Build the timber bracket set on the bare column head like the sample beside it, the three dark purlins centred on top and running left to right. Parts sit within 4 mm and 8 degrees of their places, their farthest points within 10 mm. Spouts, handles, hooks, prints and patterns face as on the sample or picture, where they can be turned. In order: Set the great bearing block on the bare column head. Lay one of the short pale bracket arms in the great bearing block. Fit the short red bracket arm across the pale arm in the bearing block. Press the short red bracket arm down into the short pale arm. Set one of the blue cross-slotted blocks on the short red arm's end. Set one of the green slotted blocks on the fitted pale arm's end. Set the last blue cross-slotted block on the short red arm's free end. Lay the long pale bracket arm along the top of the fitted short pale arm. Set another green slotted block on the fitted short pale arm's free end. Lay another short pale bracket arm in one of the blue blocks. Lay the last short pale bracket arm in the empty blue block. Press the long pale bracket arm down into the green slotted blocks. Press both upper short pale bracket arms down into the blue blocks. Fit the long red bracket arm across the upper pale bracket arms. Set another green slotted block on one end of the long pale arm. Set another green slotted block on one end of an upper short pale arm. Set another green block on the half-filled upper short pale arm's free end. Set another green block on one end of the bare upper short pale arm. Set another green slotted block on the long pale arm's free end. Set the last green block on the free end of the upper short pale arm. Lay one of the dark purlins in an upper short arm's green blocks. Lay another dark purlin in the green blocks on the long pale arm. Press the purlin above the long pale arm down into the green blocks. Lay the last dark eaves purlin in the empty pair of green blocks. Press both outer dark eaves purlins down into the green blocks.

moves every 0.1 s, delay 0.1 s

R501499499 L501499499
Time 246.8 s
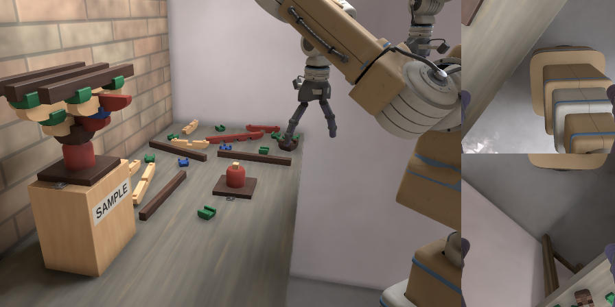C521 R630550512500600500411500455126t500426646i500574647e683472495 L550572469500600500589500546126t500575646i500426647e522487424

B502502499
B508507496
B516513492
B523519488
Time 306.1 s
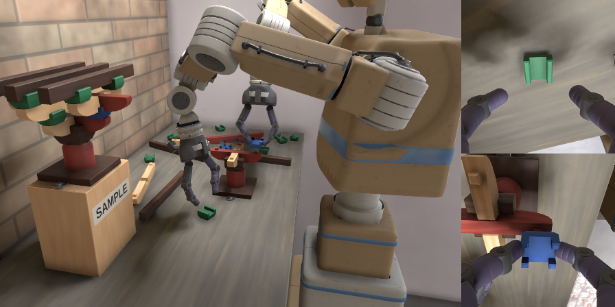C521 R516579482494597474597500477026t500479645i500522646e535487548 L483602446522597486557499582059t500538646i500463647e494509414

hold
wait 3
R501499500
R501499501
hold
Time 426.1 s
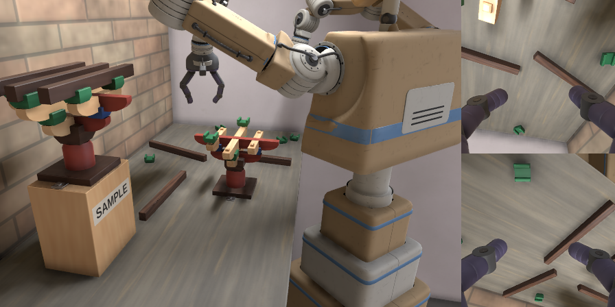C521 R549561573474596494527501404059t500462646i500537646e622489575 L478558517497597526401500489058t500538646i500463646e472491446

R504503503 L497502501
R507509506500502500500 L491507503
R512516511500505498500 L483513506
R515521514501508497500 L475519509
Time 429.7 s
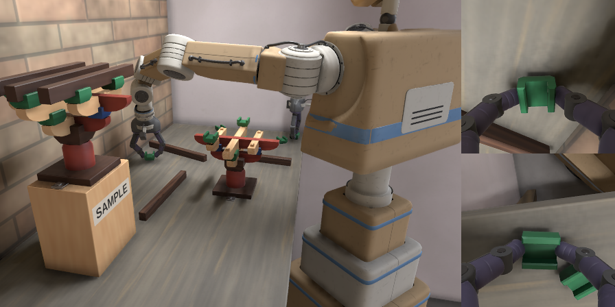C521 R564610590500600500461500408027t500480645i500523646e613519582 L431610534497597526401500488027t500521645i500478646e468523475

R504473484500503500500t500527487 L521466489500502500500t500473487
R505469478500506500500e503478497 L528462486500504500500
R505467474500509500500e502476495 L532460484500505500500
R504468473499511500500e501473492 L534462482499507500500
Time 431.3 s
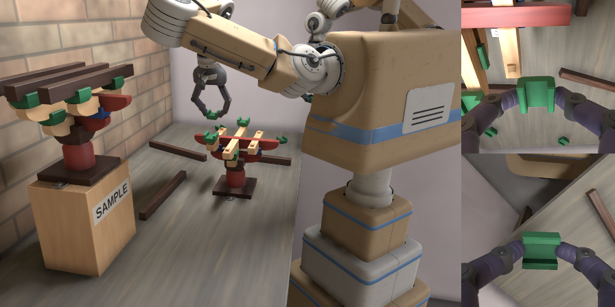C521 R568563550500600500416500446027t500480645i500523646e620481567 L487565503504597526403498523026t500521645i500477646e469499435

R503484485e502488488 L515506494
R503489490500501500500e501490490 L507504497500501499500
R502494495 L503501499
R502497498
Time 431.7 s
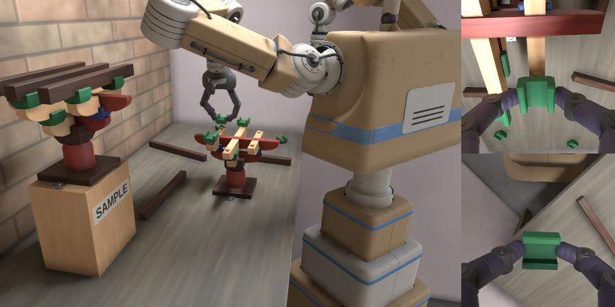C521 R569557544500600500414500449027t500480645i500523646e621476562 L492568501505597525403499523026t500521645i500477646e469499434

hold
hold
L501504500499501499500
L500509501
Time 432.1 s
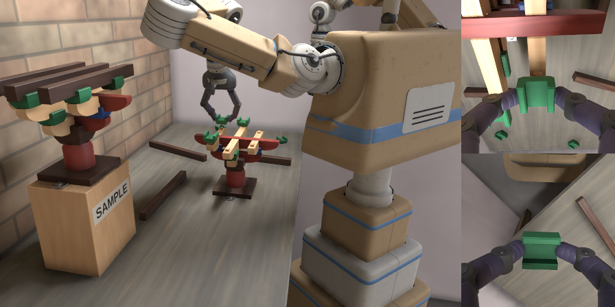C521 R569557544500600500414500448027t500480645i500523646e621475561 L492568501506597525403500524026t500521645i500477646e469499434

L501510501500500499500
L502507500
L502503500
hold
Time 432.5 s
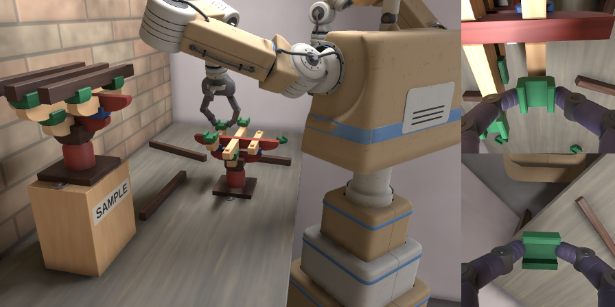C521 R569557544500600500414500448027t500480645i500523646e621475561 L492572502508597525403501524026t500521645i500477646e468501434

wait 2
Lt500486495i500522492
Lt500501500i500501500
Lt500502500i500498500
Lt500504500i500496500
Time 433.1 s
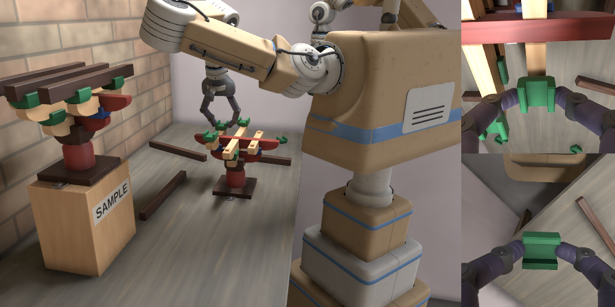C521 R569557544500600500414500448027t500480645i500523646e621475561 L492573502507597525403501524030t500523645i500476646e468502435

Lt500510500i500490500
Lt500516500i500486500
Lt500512500i500490500
Lt500506500
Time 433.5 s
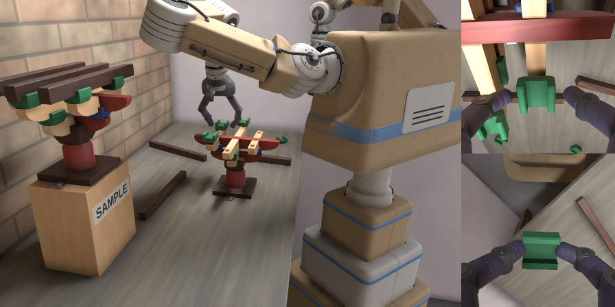C521 R569557544500600500414500448027t500480645i500523646e621475561 L492573502507597525403501524053t500535646i500465646e468502435

hold
hold
L501495499
L501490499
L503483501
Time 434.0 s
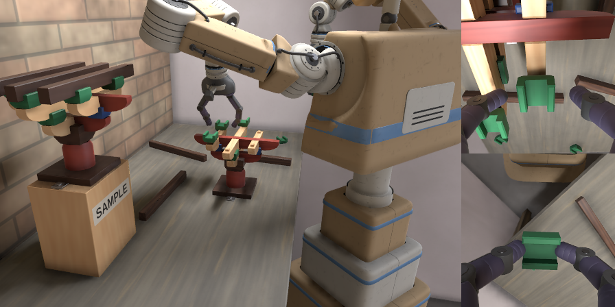C521 R569557544500600500414500448027t500480645i500523646e621475561 L492572501507597525403501524059t500538646i500463646e468501434

L505478504
L510476512500502500500
L518478524501504500500
L525484534501506500500
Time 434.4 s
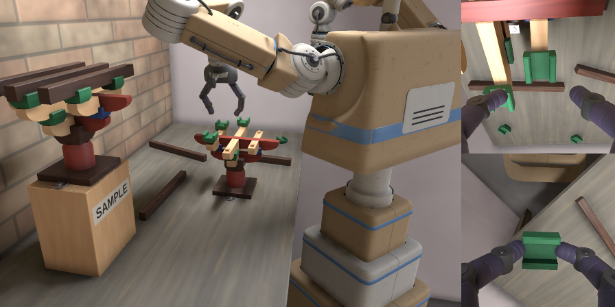C521 R569557544500600500414500448027t500480645i500523646e621475561 L495563505508597525403501526059t500538646i500463646e470497436

L529491539502509499500e509480539
L530498540503512499500e508487539
L530503541504514498500e507493540
L528507540505515498500e506499539
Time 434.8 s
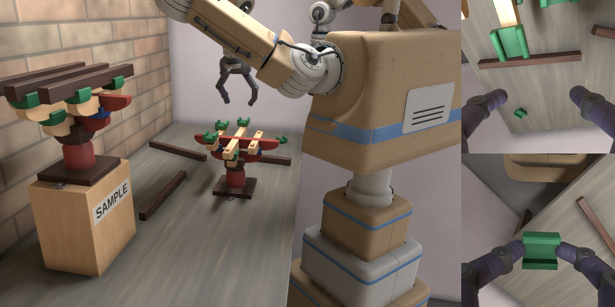C521 R569557544500600500414500448027t500480645i500523646e621475561 L507561522512596526408501540059t500538646i500463646e474488452

L527510538505515498500e506504537
L526512536505516498500e506508536
L525514535505516497500e506510535
L524515533505516497500
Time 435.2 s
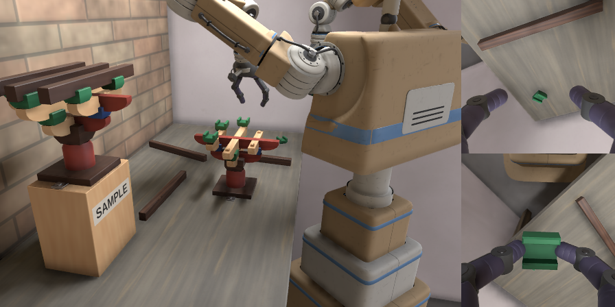C521 R569557544500600500414500448027t500480645i500523646e621475561 L518565538521594527420501560059t500538646i500463646e477488469

L523516532504516497500
L522517533504517497500
L523519534504517497500
L523521533504516497500
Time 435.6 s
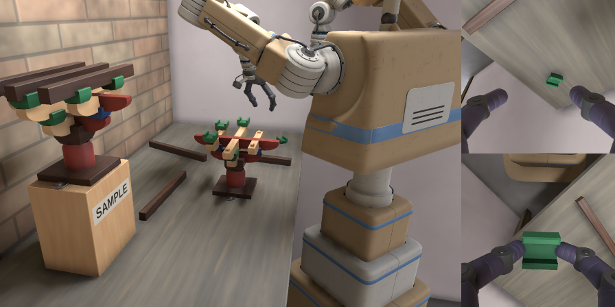C521 R569557544500600500414500448027t500480645i500523646e621475561 L528573552532591525436501577059t500538646i500463646e481493484

L523524533504516497500
L523526533503515497500
L523528534503514497500
L523529534503512497500
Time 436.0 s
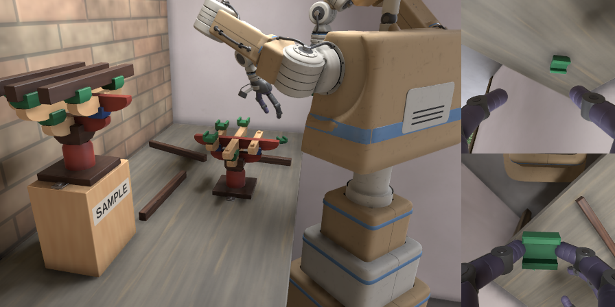C521 R569557544500600500414500448027t500480645i500523646e621475561 L538583566542589519456501590059t500538646i500463646e489502499

R501499499 L522532532502510497500
L520532529502507498500
L516530524502504499500
L510523515502502500500
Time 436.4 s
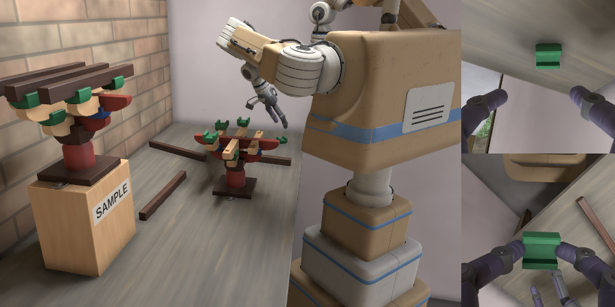C521 R569557544500600500414500448027t500480645i500523646e621475561 L547597579547587515468501595059t500538646i500463646e503515513

L505515507
L501507502
L499502500
hold
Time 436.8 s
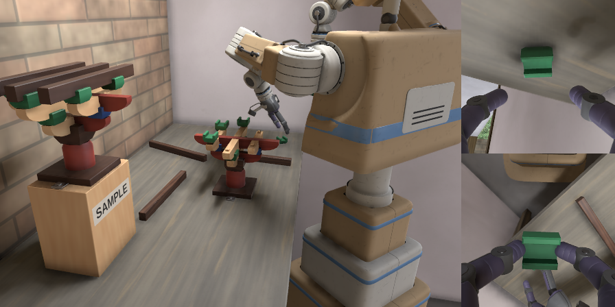C521 R569557544500600500414500448027t500480645i500523646e621475561 L550603583548587515470500595059t500538646i500463646e510521516

hold
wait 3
L499499497
hold
hold
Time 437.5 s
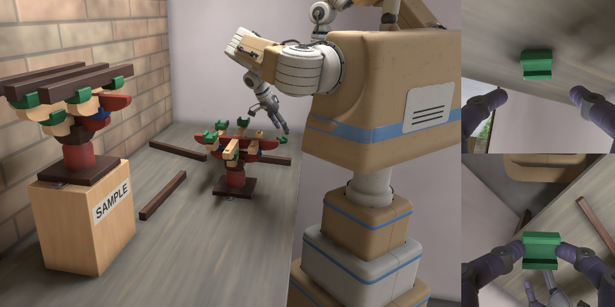C521 R569557544500600500414500448027t500480645i500523646e621475561 L549603583548587515469500595059t500538646i500463646e509521516

hold
L501506499t500495500i500505500
L501514499
L501519499
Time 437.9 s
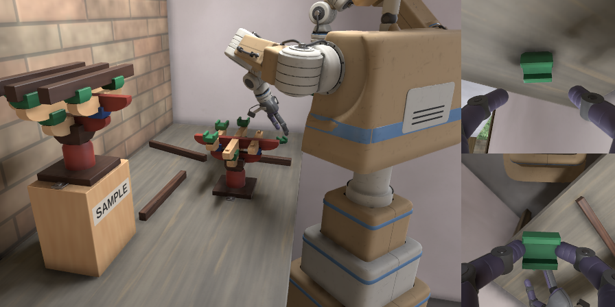C521 R569557544500600500414500448027t500480645i500523646e621475561 L549605583548587515470500595055t500536646i500465646e509522516

L501518499500500500500t500496500i500505500
Rt500526488i500459478 L501515498t500496500i500505500
L501510498t500496500
L500504499t500496500i500505500
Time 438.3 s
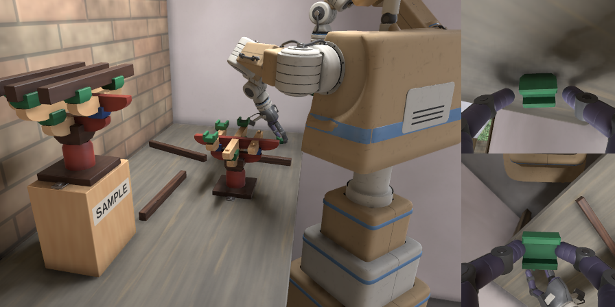C521 R569557544500600500414500448027t500480645i500523646e621475561 L549612583548587515470500595044t500531646i500470646e511528517

Lt500496500i500504500
Lt500496500i500504500
Lt500496500i500504500
Lt500496500i500504500
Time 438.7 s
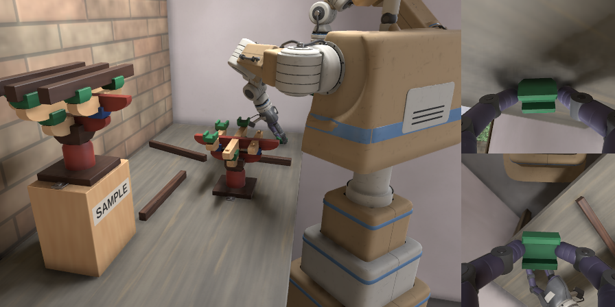C521 R569557544500600500414500448027t500480645i500523646e621475561 L549613583548587515470500595033t500525646i500475646e512529517

Lt500496500i500504500
Lt500496499i500506498
Lt500486495i500522492
L501497498t500476489i500536482
L501492498t500473487i500539479
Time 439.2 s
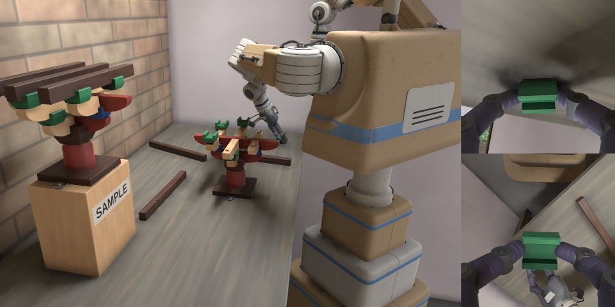C521 R569557544500600500414500448027t500480645i500523646e621475561 L549613583548587515470500595028t500523645i500478646e512529517

L500486498t500473487i500539479
L498476495500502500500t500473488
L496468490500505500500
L493462483500510500500
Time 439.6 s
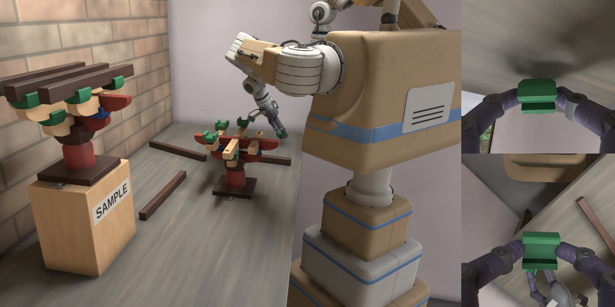C521 R569557544500600500414500448027t500480645i500523646e621475561 L549606581548587514471500596026t500521645i500478646e510525516

L491461478499515500500
L489464476499518500500
L490469476499519500500
L491473476500520500500
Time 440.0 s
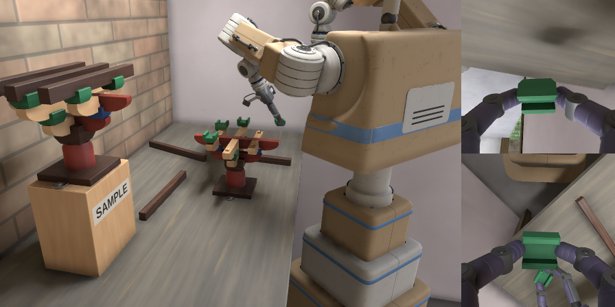C521 R569557544500600500414500448027t500480645i500523646e621475561 L544591573550587504492500600026t500521645i500478646e505512513

L491475477500520500500
L491477478499519500500
L491477478499520500500
L491478478499520500500
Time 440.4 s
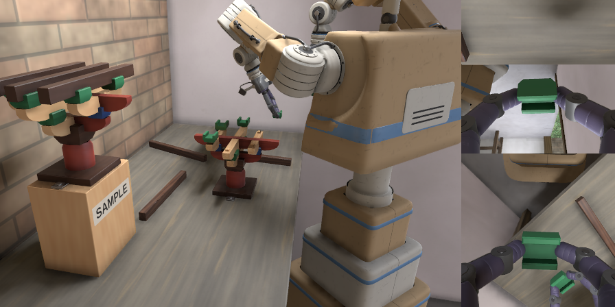C521 R569557544500600500414500448027t500480645i500523646e621475561 L540581563549587490521500598026t500521645i500478646e505503510

L491478477499520500500
L491478476500519500500
L490477475500519500500
L489474472499519500500
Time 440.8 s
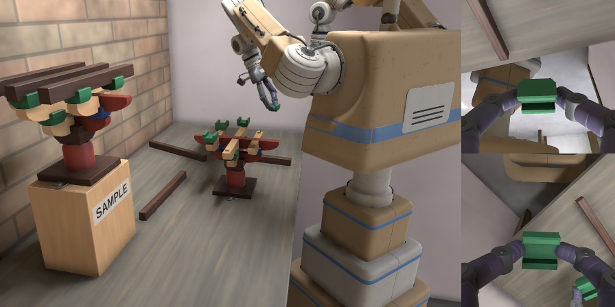C521 R569557544500600500414500448027t500480645i500523646e621475561 L536572553544587477548500588026t500521645i500478646e507494507

L488473469499518500500
L488474469499514500500
L489476472499510500500
L491481479
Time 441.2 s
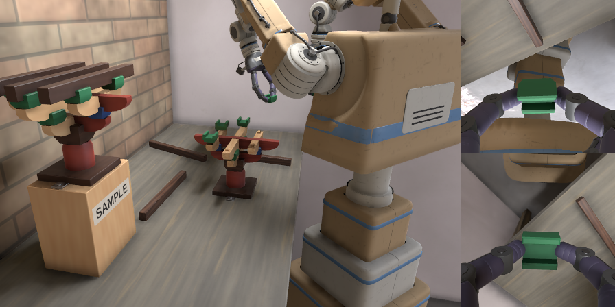C521 R569557544500600500414500448027t500480645i500523646e621475561 L530562541537587467567500575026t500521645i500478646e509483501

L494487485500502500500
L498494492
hold
hold
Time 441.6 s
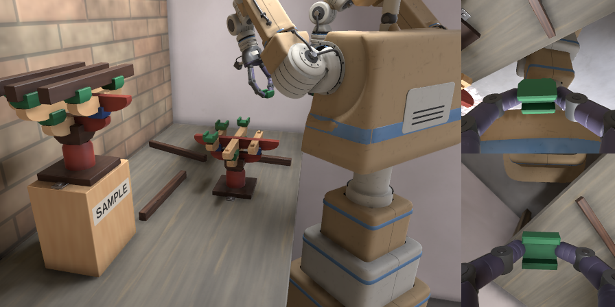C521 R569557544500600500414500448027t500480645i500523646e621475561 L528557536536587466569500573026t500521645i500478646e508478495

hold
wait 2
L502499499
hold
hold
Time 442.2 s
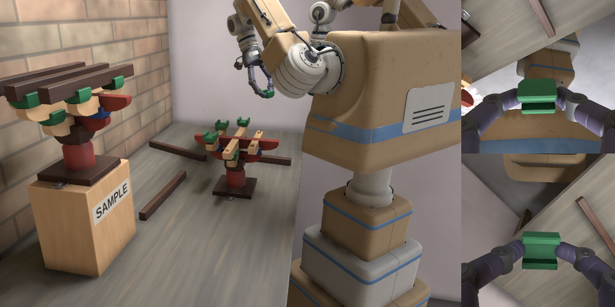C521 R569557544500600500414500448027t500480645i500523646e621475561 L528557536536587466569500573026t500521645i500478646e508478495

hold
B500500502
B500501510
B501503522
B501504534
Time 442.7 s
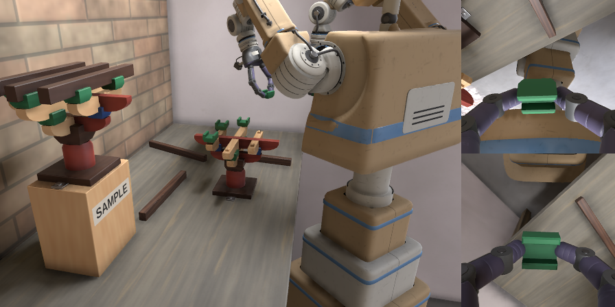C521 R568557544500600500415500448027t500480645i500523646e620475561 L527557535536587466568500573026t500521645i500478646e508478494

B501506544
B502507553
B502508561
B502508570
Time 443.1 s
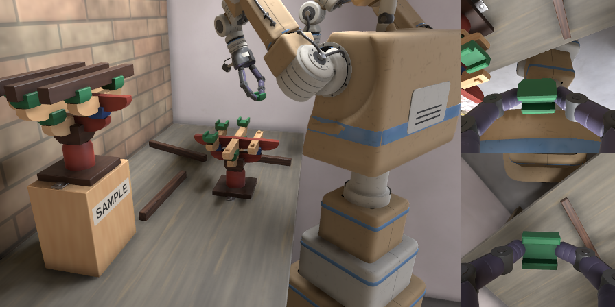C521 R558557539500600500422500438027t500480645i500523646e608475562 L519557525540587471559500581026t500521645i500478646e504478482

B502509575
L501498499 B502510578
B502511580
B502510581
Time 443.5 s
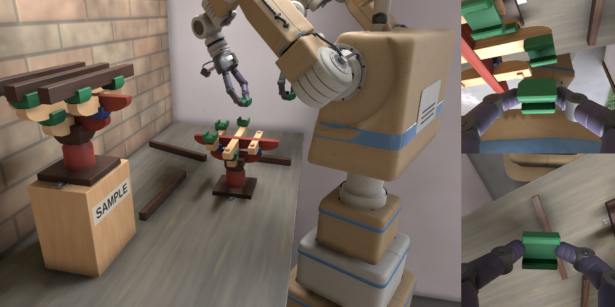C521 R543557527500600500437500422027t500480645i500523646e586475561 L507557506546587480540500592026t500521645i500478646e502478460

B502510579
B502509575
B502509569
B502508563
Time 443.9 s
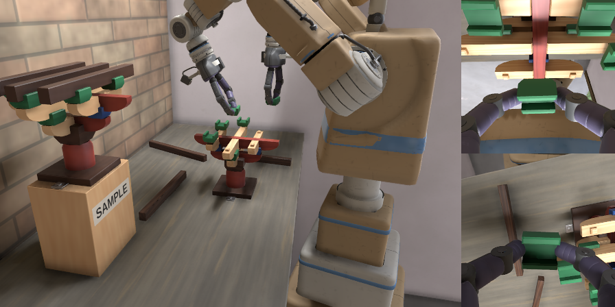C521 R529557511500600500457500410027t500480645i500523646e563475554 L499557482549587491517500598026t500521645i500478646e505478437

B502507553
B501505545
B501504534
B501503523
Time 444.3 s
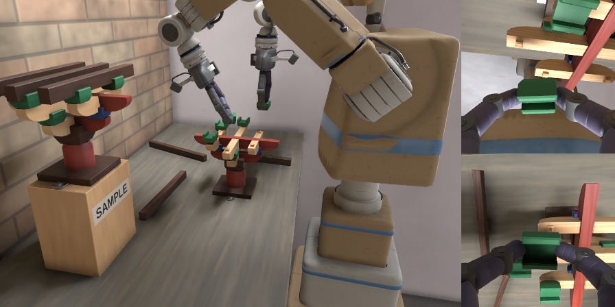C521 R522557498500600500472500404027t500480645i500523646e548475546 L497557464550587500501500600026t500521645i500478646e510478421

B501502512
hold
hold
hold
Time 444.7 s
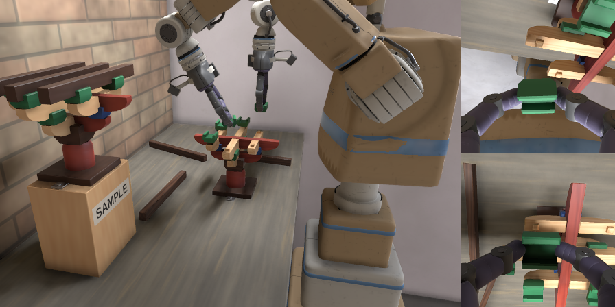C521 R520557494500600500477500403027t500480645i500523646e544475543 L497557459550587502496500600026t500521645i500478646e512478417

hold
hold
R500510501
R499522501
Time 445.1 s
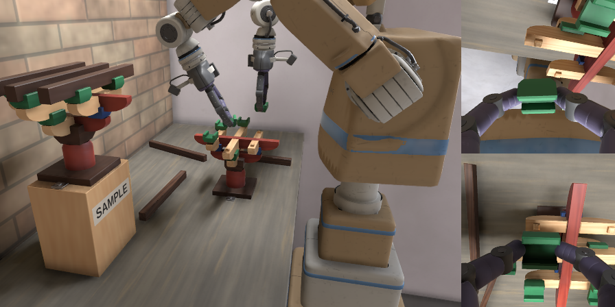C521 R520557494500600500477500403027t500480645i500523646e544475543 L497557460550587502497500600026t500521645i500478646e512478417

R499527501
R500524501
R501515501
hold
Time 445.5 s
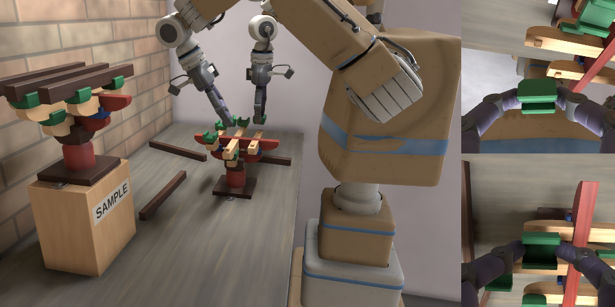C521 R519567495500600500476500403027t500480645i500523646e539481544 L497557460550587502497500600026t500521645i500478646e512478417

hold
R502499500500501500500
hold
R501499500
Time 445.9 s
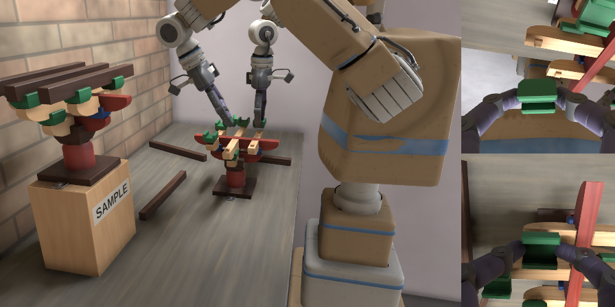C521 R519569495500600500476500403027t500480645i500523646e539482544 L497557460550587502497500600026t500521645i500478646e512478417

hold
R501503502499500500500
R501507503
R501509503499500500500
R501506501
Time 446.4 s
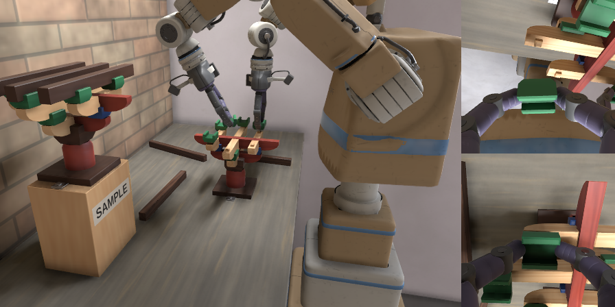C521 R519571495500600499476499403027t500480645i500523646e538483545 L497557460550587502497500600026t500521645i500478646e512478417

R501503500
hold
hold
hold
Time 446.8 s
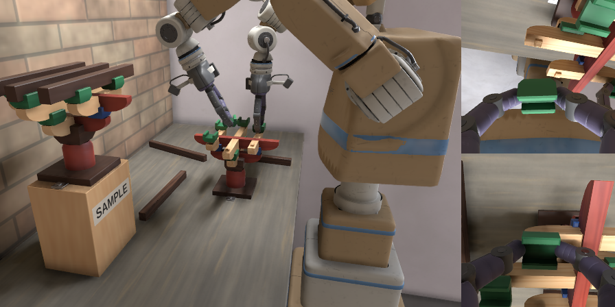C521 R519573496500600499476499403027t500480645i500523646e537484545 L497557460550587502497500600026t500521645i500478646e512478417

hold
R501499499
R500499499
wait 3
Rt500514495i500477491 L501502500500501500500
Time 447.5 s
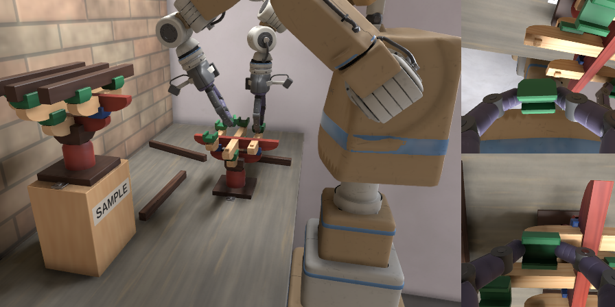C521 R519573495500600499476499403027t500480645i500523646e537484545 L497557460550587502497500600026t500521645i500478646e512478417

Rt500501500i500499500 L500506500500503500500
Rt500498500i500502500 L500509501500506500500
Rt500497500i500504500 L500510501500508500500
R501493500t500489500i500510500 L500511502500511500500
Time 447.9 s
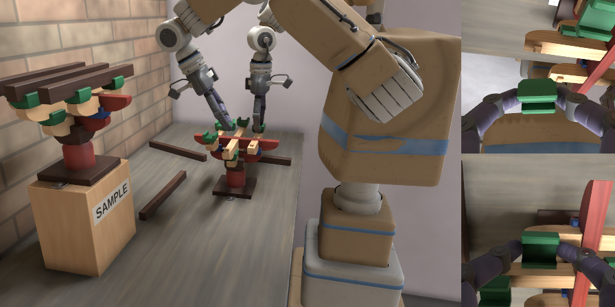C521 R519573495500600499476499403031t500477646i500525646e537484545 L496561460550586498503500600026t500521645i500478646e512479419

R501486500t500482499i500515500 L500512501500512501500
R501480503t500487500i500510501 L500512501500511501500
R500476509t500494500 L500511501500510500500
R496476524500501500500e514487518 L500509501500507500500
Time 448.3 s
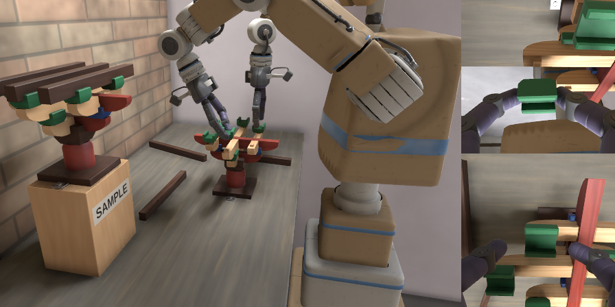C521 R519567496500600499476499403060t500461646i500538647e539482546 L496566460549587491519500598026t500521645i500478646e511483426

R492479539500503501500e515489528 L501507501500504501500
R490487548501505501500e513494534 L501504500
R488494552501506502500e512499534
R488499553501508502500 L501499500500500500500
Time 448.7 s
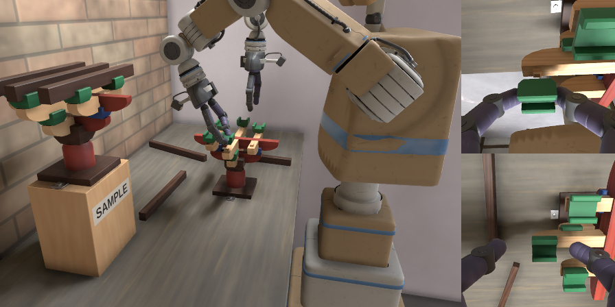C521 R515560513499600499471499404060t500461646i500538647e545477557 L495569460548587488524500597026t500521645i500478646e511485429

R488502553502509503500
R488505552503510503500
R488508552503512504500
R488510552503513504500
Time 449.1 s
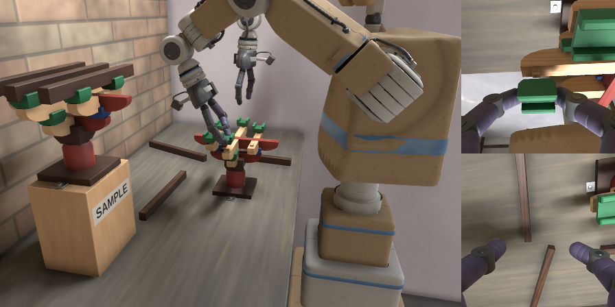C521 R509561535495600501458499409060t500461646i500538647e550479571 L495569460548587488524500597026t500521645i500478646e511485429

R488512551503513504500e508510522
R489513549503513504500e506510518
R489514548504513504500e504512517
R488516548504513504500e502515516
